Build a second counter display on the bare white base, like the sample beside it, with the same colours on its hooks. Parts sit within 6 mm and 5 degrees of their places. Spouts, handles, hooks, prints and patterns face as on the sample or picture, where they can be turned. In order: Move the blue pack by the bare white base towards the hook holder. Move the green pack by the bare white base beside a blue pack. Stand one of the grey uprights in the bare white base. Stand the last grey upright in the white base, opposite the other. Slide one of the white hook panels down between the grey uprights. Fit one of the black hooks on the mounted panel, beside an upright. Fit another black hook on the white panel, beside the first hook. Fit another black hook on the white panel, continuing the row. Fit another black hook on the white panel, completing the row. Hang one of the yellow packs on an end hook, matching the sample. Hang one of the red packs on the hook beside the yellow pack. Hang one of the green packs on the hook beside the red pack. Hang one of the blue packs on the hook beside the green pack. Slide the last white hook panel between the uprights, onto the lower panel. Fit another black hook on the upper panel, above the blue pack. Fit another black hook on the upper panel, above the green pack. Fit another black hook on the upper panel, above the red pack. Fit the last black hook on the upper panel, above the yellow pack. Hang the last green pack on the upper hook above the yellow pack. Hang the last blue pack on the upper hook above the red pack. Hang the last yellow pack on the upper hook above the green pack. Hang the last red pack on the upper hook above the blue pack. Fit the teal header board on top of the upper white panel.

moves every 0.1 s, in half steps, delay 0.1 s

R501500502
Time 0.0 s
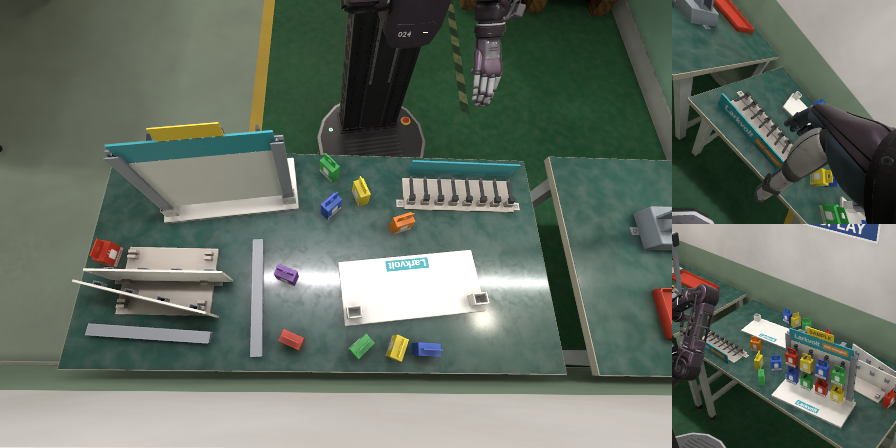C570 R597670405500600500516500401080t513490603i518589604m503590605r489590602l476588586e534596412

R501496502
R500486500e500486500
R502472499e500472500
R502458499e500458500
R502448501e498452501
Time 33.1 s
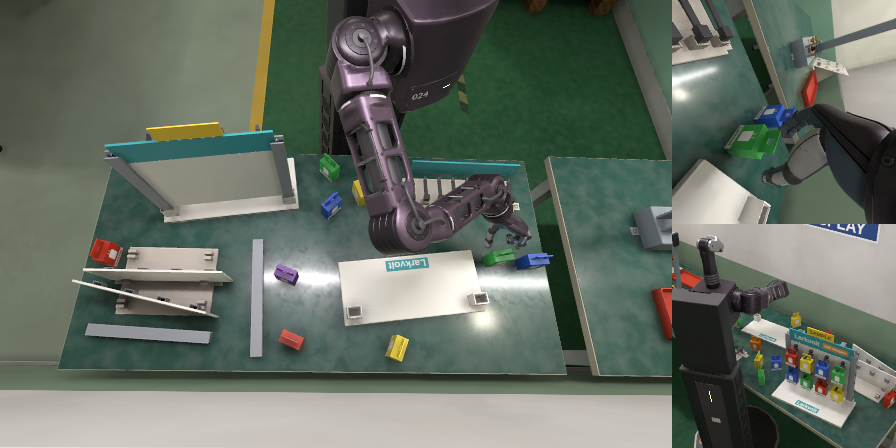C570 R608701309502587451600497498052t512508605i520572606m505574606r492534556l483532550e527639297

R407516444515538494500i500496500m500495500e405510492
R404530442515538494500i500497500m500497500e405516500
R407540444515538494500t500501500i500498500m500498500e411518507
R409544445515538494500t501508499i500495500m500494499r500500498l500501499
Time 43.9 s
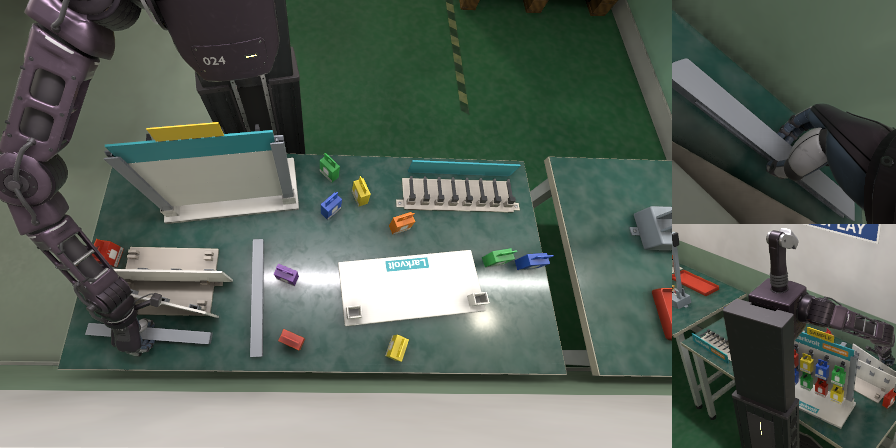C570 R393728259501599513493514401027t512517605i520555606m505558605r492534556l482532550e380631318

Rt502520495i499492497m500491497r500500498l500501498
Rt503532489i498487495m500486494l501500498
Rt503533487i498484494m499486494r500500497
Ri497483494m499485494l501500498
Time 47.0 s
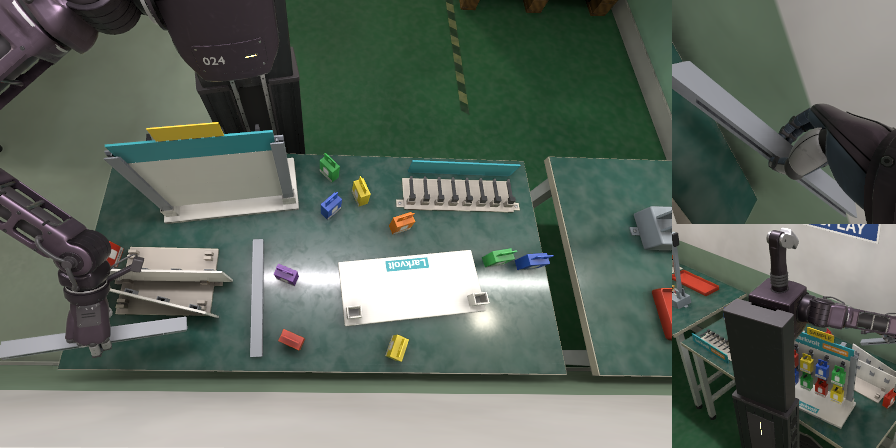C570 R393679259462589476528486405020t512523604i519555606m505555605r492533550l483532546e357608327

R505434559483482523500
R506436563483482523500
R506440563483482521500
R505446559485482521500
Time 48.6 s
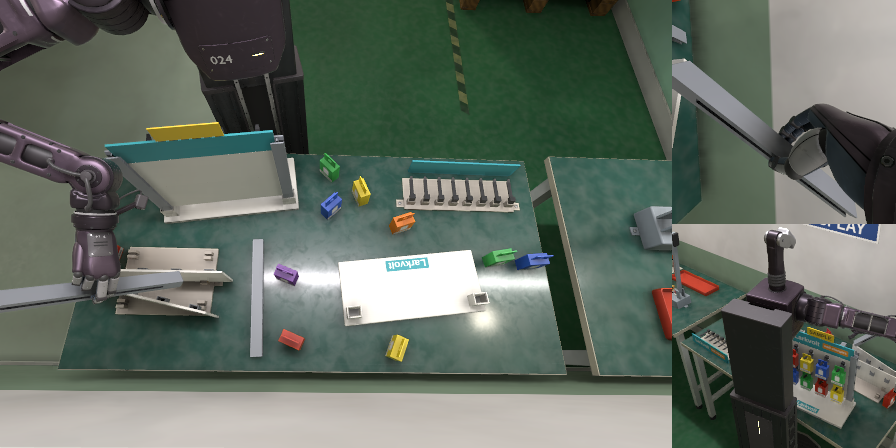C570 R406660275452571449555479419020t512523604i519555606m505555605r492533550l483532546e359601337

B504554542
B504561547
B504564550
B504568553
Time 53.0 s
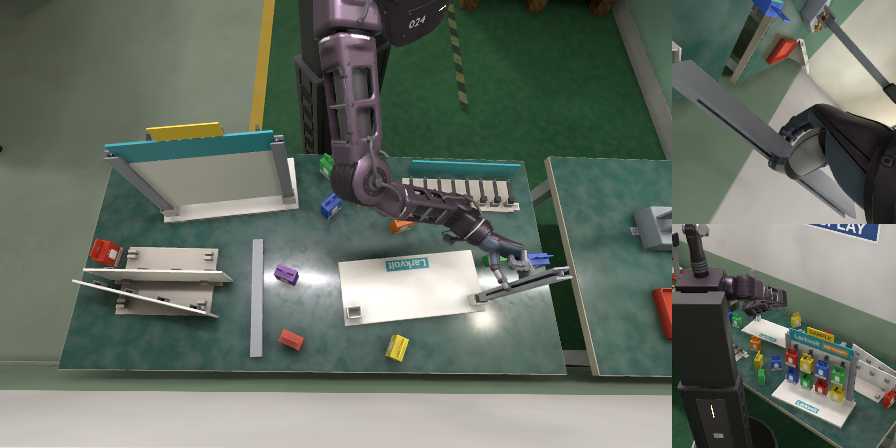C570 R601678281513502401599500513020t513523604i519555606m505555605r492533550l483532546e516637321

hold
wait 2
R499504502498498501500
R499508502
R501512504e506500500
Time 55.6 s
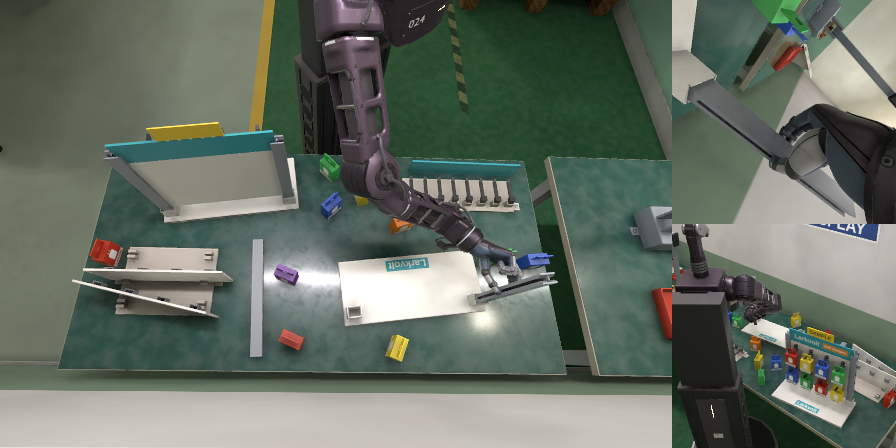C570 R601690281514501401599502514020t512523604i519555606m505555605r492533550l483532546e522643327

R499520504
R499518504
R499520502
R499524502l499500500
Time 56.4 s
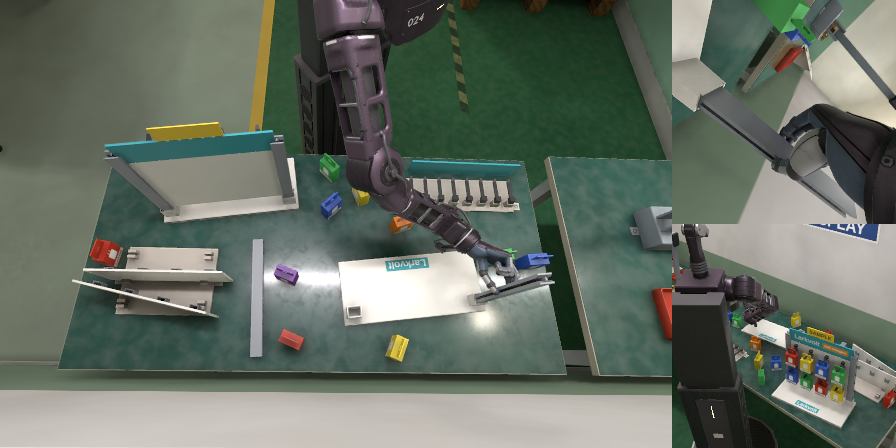C570 R601693281514500401599501514020t506522604i518554605m504555605r492534550l482532546e525645330

R499534502
R501534502
hold
hold
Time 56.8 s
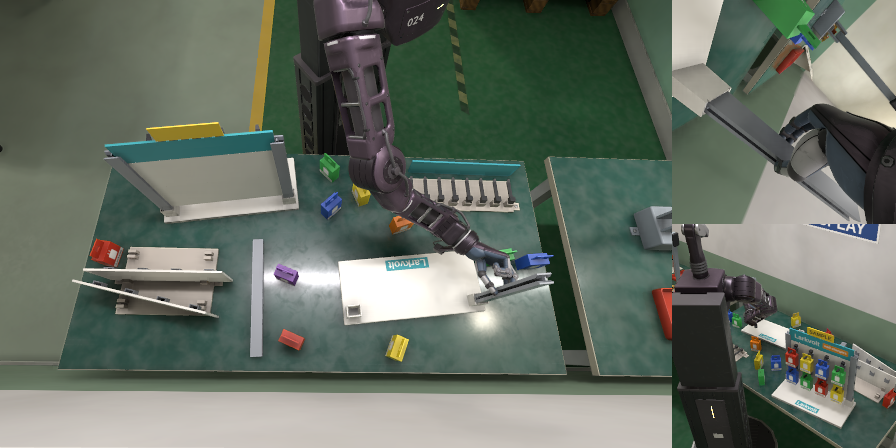C570 R601695281514499401599501514020t503522603i518554605m504554605r492534550l482532546e526646331

R499524502
hold
hold
hold
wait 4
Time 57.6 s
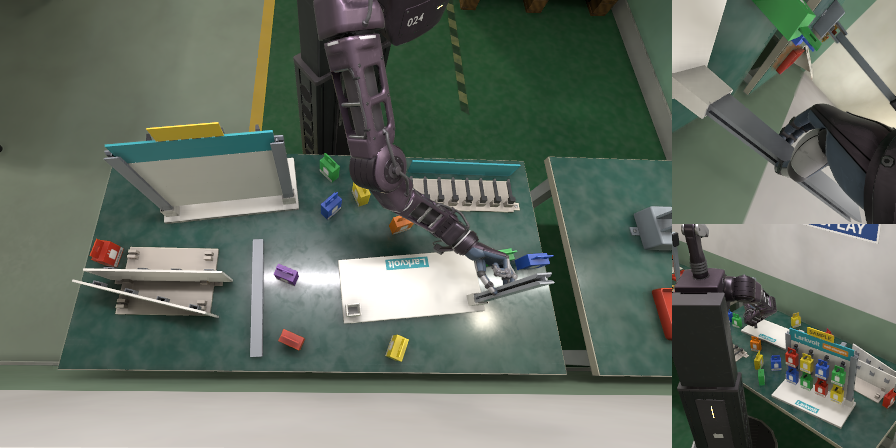C570 R601695281514499401599501514019t503522603i518553605m504554605r492534550l482532546e526646331

hold
hold
hold
hold
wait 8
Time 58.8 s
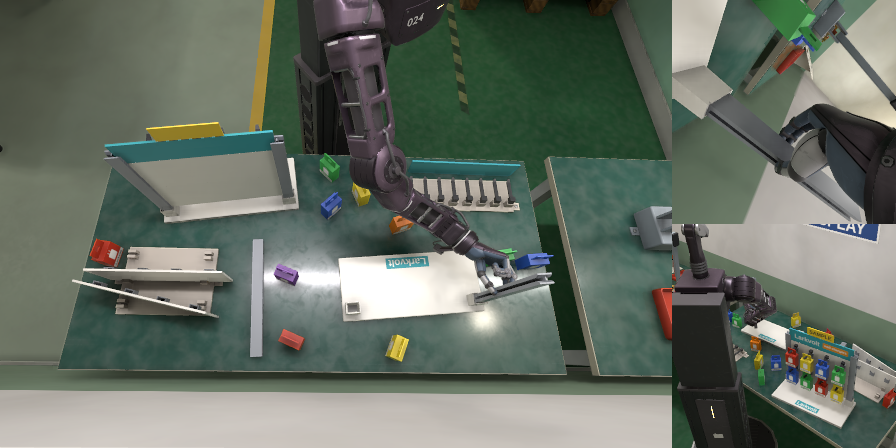C570 R601695281514499401599501514019t503522603i518553605m504554605r492534550l482532546e526646331

hold
hold
hold
hold
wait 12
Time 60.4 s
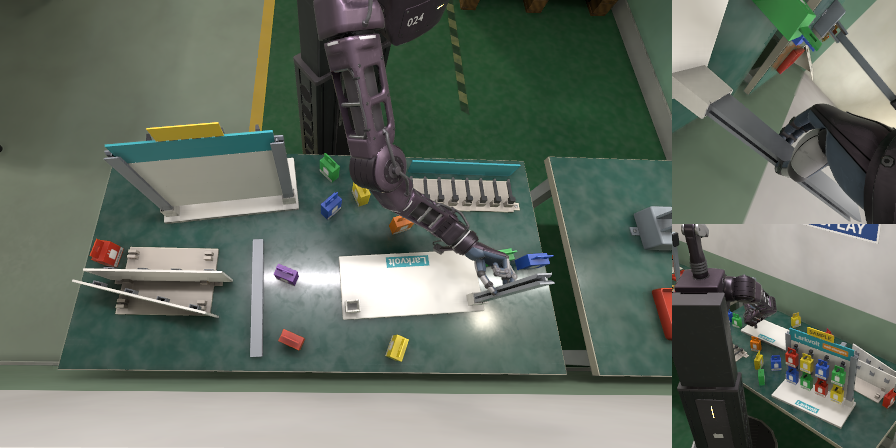C570 R601695281514499401599501514019t503522603i518553605m504554605r492534550l482532546e526646331

hold
hold
hold
hold
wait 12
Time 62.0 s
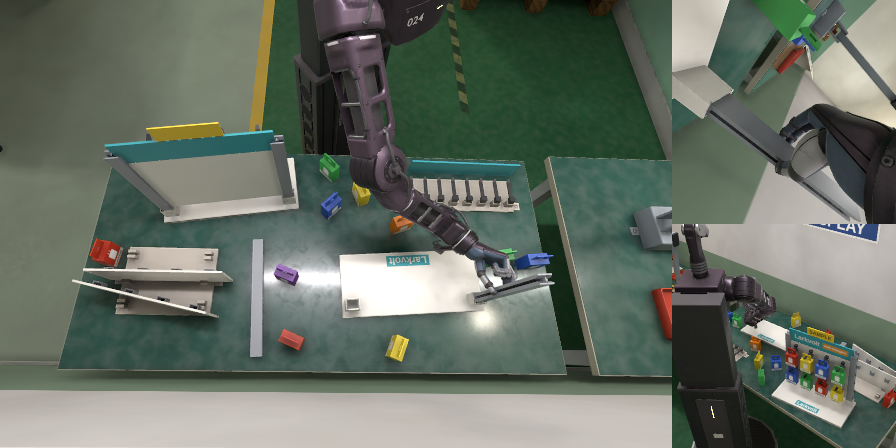C570 R601695281514499401599501514019t502522603i518553605m504554605r492534550l482532546e526646331

hold
hold
hold
hold
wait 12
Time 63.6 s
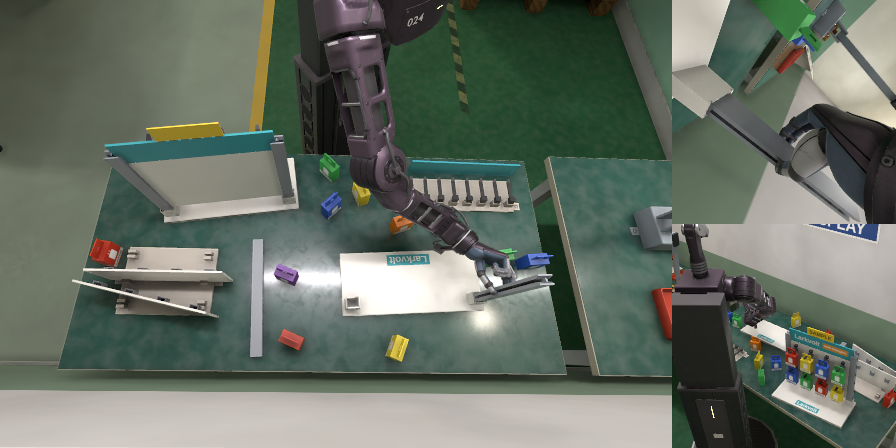C570 R601695281514499401599501514019t502522603i518554605m504554605r492534550l482532546e526646331

hold
hold
hold
hold
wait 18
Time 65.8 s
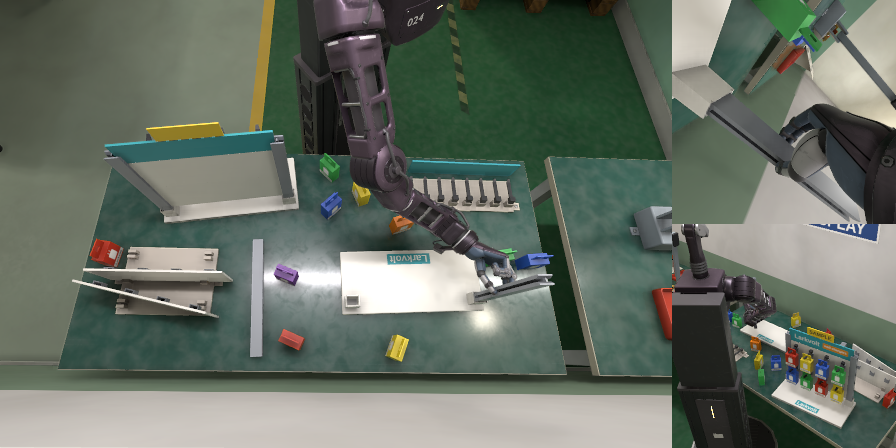C570 R601695282513499401599501513019t502522603i518554605m504554605r492534550l482532546e526646331

hold
hold
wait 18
R500518500t514529489i499484494m500487494
R501510502502498501500t507515497i500492498m500493498
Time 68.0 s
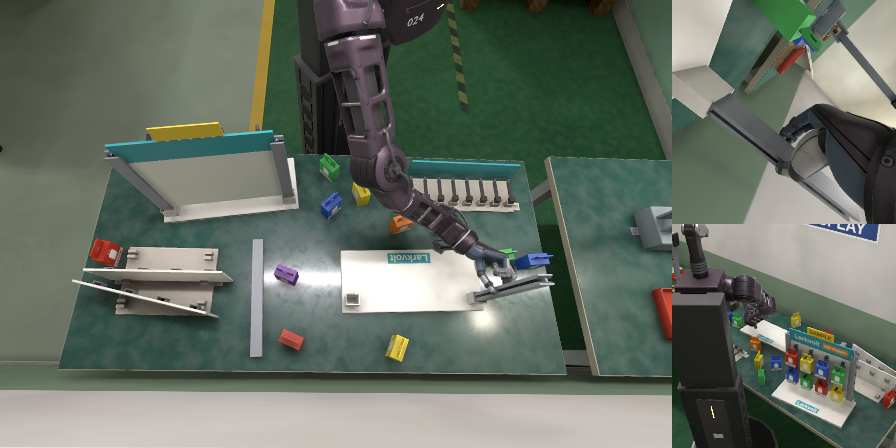C570 R601695282513500401599501513019t502522603i518554605m504554605r492534550l482532546e526646331

R501500502500500500500t500499500i500501500m500501500
R501500502t500498500i500502500m500502500
R499500504t500496500i500504500m500504500
R497500521t504490500i500511499m500511499r500500502l500500501
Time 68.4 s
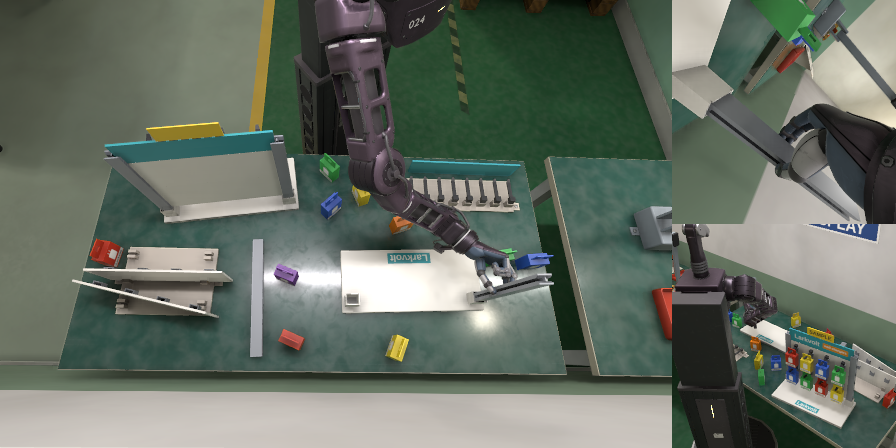C570 R601695282513500401599501513025t501519603i518556606m504557606r492534550l482532546e525646331

R493500543t509489501i501512500m500511500r500500503
R480502557506500500500t509494501i501508500m501507500r500500503e469500494
R465504555515500502500i501503500r500501503l501500501
R449506536524502504500t503502501i501500500r500500502l501500501
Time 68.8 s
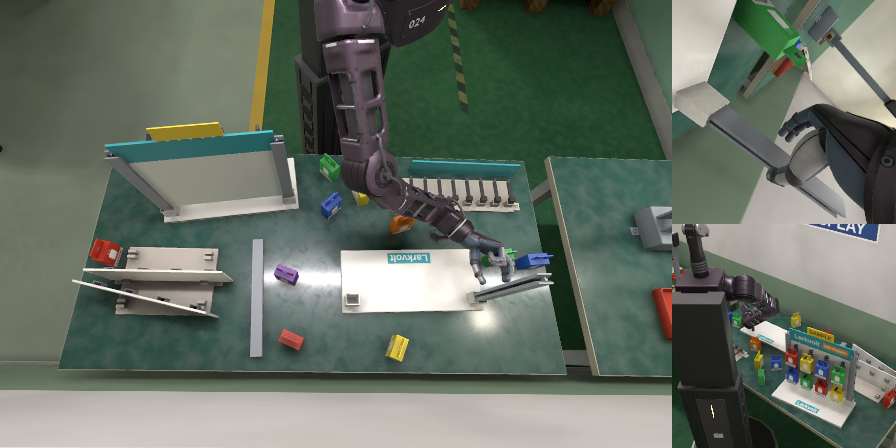C570 R596696292513506401599501513043t511511604i519567605m505567605r492534554l482532547e519646329

R438508514532502504500l501500501
R434510499536502505500t501501500r500500501l500500501
R433510497538502504500l500500501
R435510498538504504500t501500500l500500501
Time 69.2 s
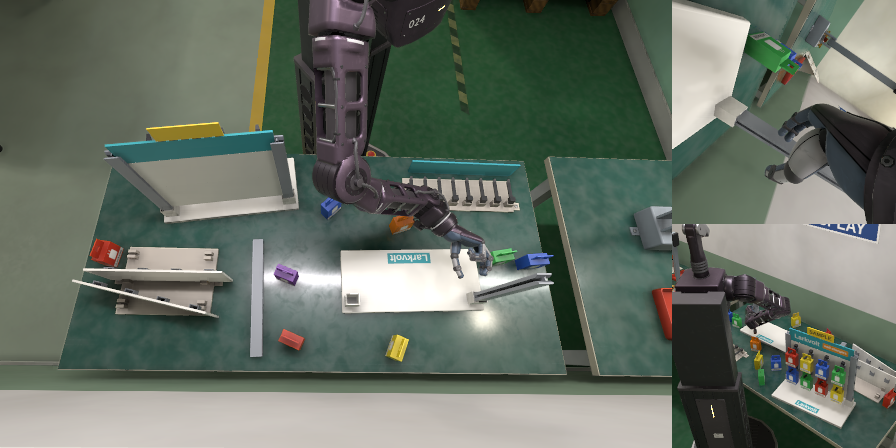C570 R583699292511531406599501512042t512512604i520567605m505567605r492534555l482532548e505642324

R435510498539504506500
R438512500539504506500r500500501l500500501
R438512500538504504500
R440514501538504504500l500501501e454460483
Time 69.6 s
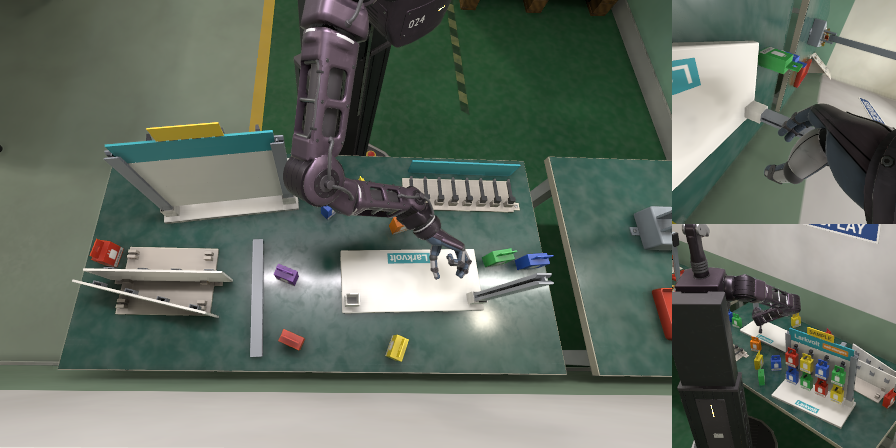C570 R572701292508552415600501510042t512512605i520567605m505567605r492534556l482532549e493635321

R443514503538502504500
R450514505536502505500
R458512507532502504500
R468510504526502504500
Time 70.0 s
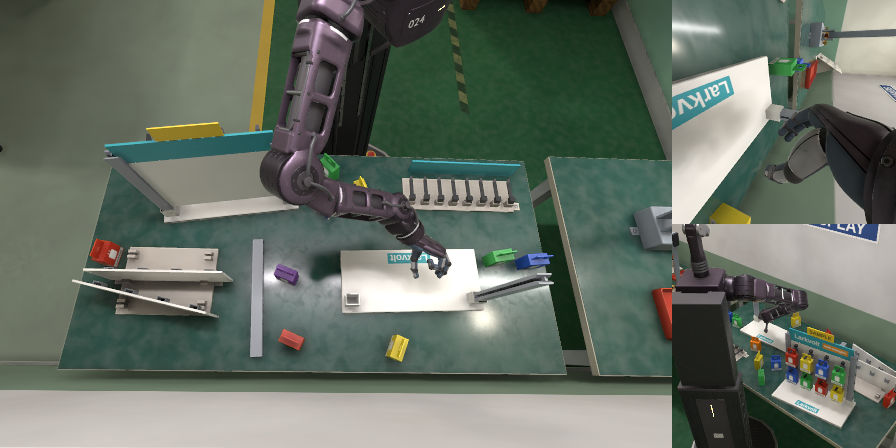C570 R561705294505571430600502508042t512512605i520567605m505567605r492534556l482533550e485628319

R478506504519502503500
R490504503
R497500503
hold
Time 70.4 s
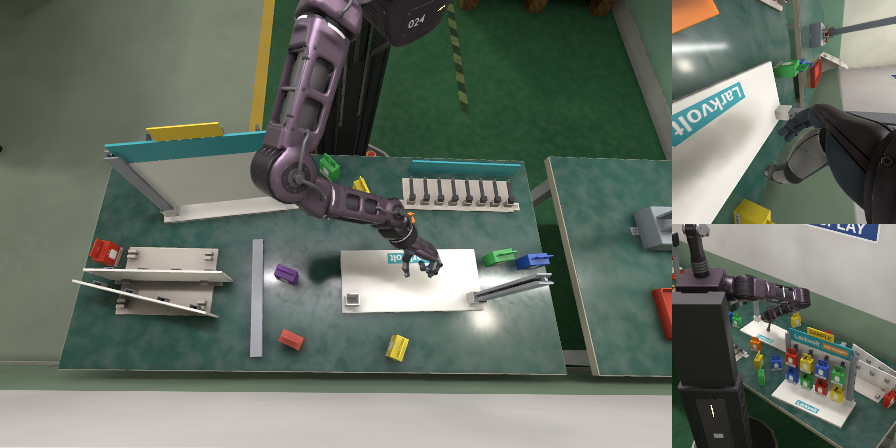C570 R558706294503577437600502508042t512512605i520567605m505567605r492534556l482533550e484626318

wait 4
R500502500
hold
hold
hold
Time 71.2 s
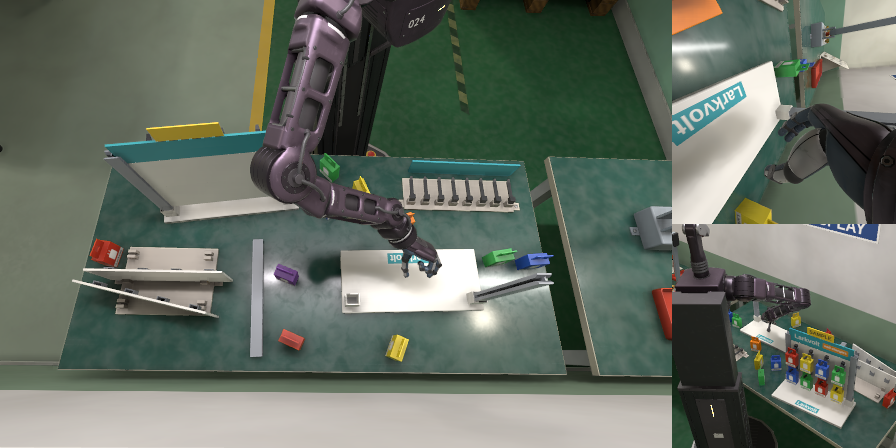C570 R558706294503577437600502508042t512512605i520567605m505567605r492534556l482533550e484626318

B499497500
B495490500
B490479500
R496500501500500500500 B484467500
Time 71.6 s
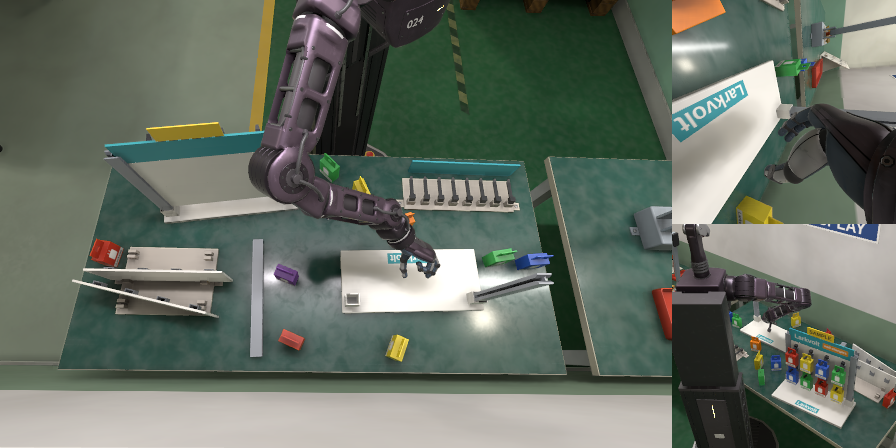C570 R555706293503577436600503508042t512512605i520567605m505567605r492534556l482533550e479626317

B480457500
B476450500
B475446500
R502498501 B473443500
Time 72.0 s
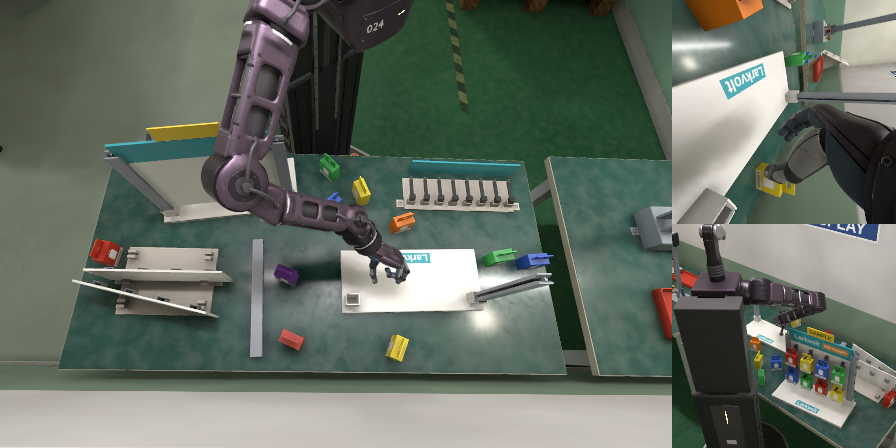C570 R532706289503577437600503508042t512512605i520567605m505567605r492534556l482533550e458626313

B474444499
B475447499
B478453500
B481461500
